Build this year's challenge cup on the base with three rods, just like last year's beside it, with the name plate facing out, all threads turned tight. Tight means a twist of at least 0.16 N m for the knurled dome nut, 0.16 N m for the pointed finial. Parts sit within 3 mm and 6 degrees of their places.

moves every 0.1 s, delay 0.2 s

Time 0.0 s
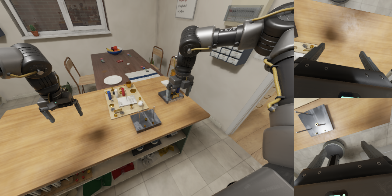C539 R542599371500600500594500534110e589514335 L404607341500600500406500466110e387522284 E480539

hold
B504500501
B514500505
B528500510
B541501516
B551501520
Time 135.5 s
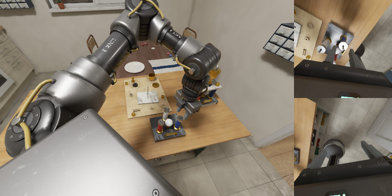C548 R644597263500600500576500435110e636511204 L542616330500600500545500411040e493522357 E541548

L468497546499502500500
L463507553499502500500
L461509556500502500493
L461510555501502500500e454508512
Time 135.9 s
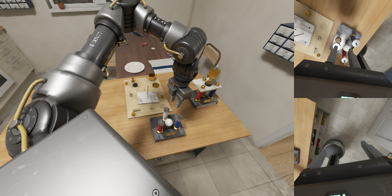C548 R644597263500600500576500435110e637511204 L530614348501600499542499409027e477521362 E541548

L461509555501503500496e458506508
L461509555
L461509555500502500500
L463509553500502500500
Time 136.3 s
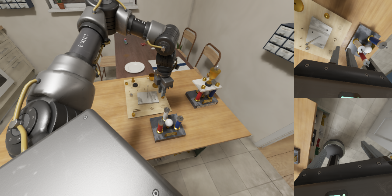C548 R644597263500600500576500435110e637511204 L516617367500600500540499408022e459525367 E541548

L466509548501502501500
L474506537501502501500
L483504524
L492501512
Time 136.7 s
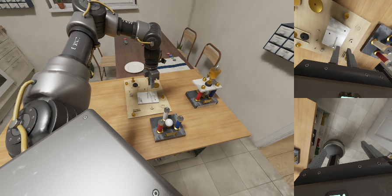C548 R644597263500600500576500435110e637511204 L503620387500600499537499407022e449529368 E541548

hold
hold
hold
L501508500
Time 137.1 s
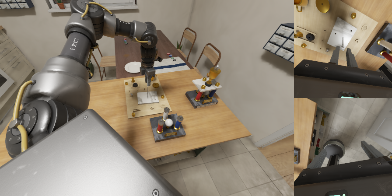C548 R644597263500600500576500435110e637511204 L501621389500600500537500407022e448529368 E541548

L501517500
L500529500
L500535500e502524505
L499539500
L500537500
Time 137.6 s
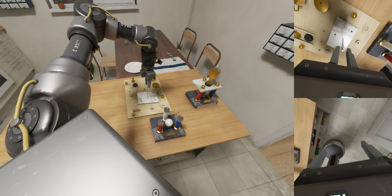C548 R644597263500600500576500435110e637512204 L501628389500600500537500407022e450535369 E541548

L500529500
L500520500
L500509500
hold
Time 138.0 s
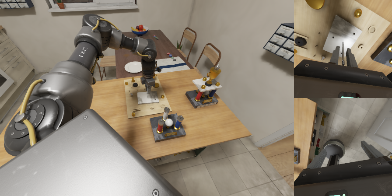C548 R644597263500600500576500435110e636511204 L501642389500600500537500407022e451542370 E541548

L500500500
L500500500500500500478
hold
hold
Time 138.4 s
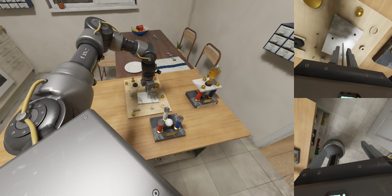C548 R644597263500600500576500435110e637511204 L501642389500600500537500407022e451543371 E541548

hold
hold
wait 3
L500493500
L500485500
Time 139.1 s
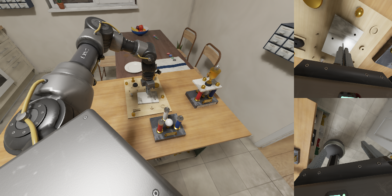C548 R644597263500600500576500435110e636511204 L501642389500600500537500407006e451543371 E541548

L500470500
L500459498
L503452494
L507454487
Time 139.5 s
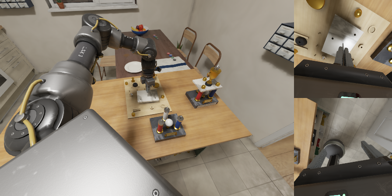C548 R644597263500600500576500435110e637511204 L501631389500600499537500407006e450538369 E541548

L513461475501499499500
L518468464500498499500
L522472456500498500500e510481496
L523473452500498500500e518477494
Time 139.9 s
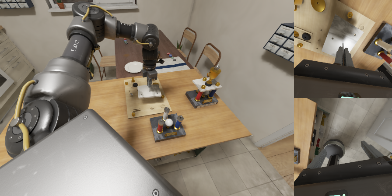C548 R644597263500600500576500435110e637511204 L505619381500600500538500408006e449530368 E541548

L524474451500498500500e522471491
L524474450500498500500e524471490
L524475451500498500500e526475490
L524475451e528478489
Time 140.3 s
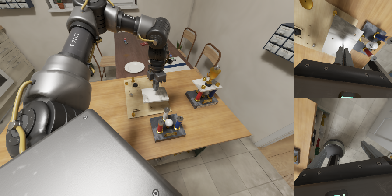C548 R644597263500600500576500435110e636511204 L514610363500600500541500409006e456521365 E541548

L524475451500498500500e529479488
L524475451500498500500e530479486
L522479454e529481486
L520486459500499500500e529486487
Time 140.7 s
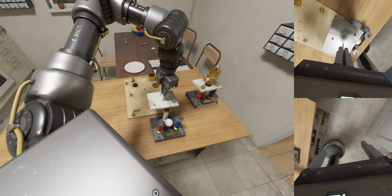C548 R644597263500600500576500435110e637511204 L524600342500600500544500410006e467513361 E541548

L514500471e524496492
L508513482500499500500e519506498
L503519493e511511503
L501515498e507510503
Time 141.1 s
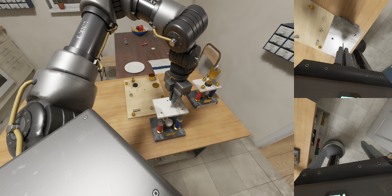C548 R644597263500600500576500435110e636511204 L529600332500600501545501410006e477511358 E541548

L500508500e503505502
L500502499500500500500e501501500
Le500499500
hold
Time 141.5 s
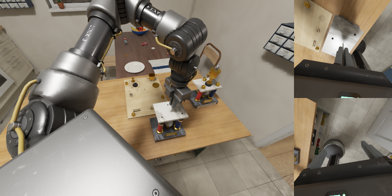C548 R644597263500600500576500435110e637511204 L529605331500600500545500411006e479514358 E541548

hold
L499499500
L499500500
L499502500
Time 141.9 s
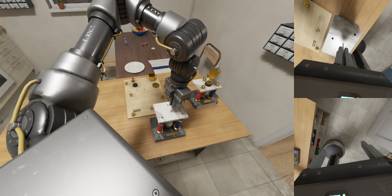C548 R644597263500600500576500435110e637511204 L529605331500600500545500411006e479514359 E541548

L499504500
L500504500
L500504500
L500504500
